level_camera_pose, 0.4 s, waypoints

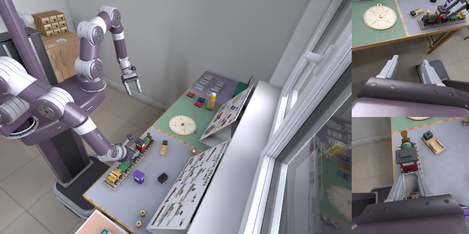R -148 829 604, 34 73 59, 87 0 -49, 37. L -199 737 1006, 39 73 -56, -82 1 -57, 62. Base. Camera 891, 6 68 73, 100 -9 0
R463707401534573559587500451037 L450684502539573444418501443062 B500500500

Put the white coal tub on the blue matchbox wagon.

R463708401534573559587500451033
